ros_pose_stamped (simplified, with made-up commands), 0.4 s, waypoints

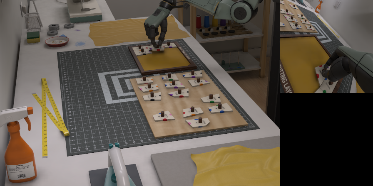R 345 -464 52, 1 0 -100, 99 -12 1, 0, tips 20 44 148, 21 71 150, 8 54 75, -13 52 68. Base. Camera 1790 1010 795, -60 -67 -44, -73 68 -5
pose: {position: {x: 0.3450, y: -0.4643, z: 0.0523}, orientation: {x: 0.749, y: 0.662, z: 0.003, w: 0.001}}
gripper: {position: 0.0000}
thumb: {thumb_x: 0.0196, thumb_y: 0.0443, thumb_z: 0.1482}
index: {index_x: 0.0214, index_y: 0.0709, index_z: 0.1496}
middle: {middle_x: 0.0082, middle_y: 0.0538, middle_z: 0.0753}
ring: {ring_x: -0.0135, ring_y: 0.0516, ring_z: 0.0678}
base: {forward: 0.0000, left: 0.0000, turn_left: 0.000}

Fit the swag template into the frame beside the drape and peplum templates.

pose: {position: {x: 0.3436, y: -0.4661, z: 0.0475}, orientation: {x: 0.750, y: 0.662, z: 0.000, w: 0.003}}
thumb: {thumb_x: 0.0211, thumb_y: 0.0522, thumb_z: 0.1460}
index: {index_x: 0.0223, index_y: 0.0632, index_z: 0.1472}
middle: {middle_x: 0.0082, middle_y: 0.0538, middle_z: 0.0751}
ring: {ring_x: -0.0134, ring_y: 0.0508, ring_z: 0.0683}
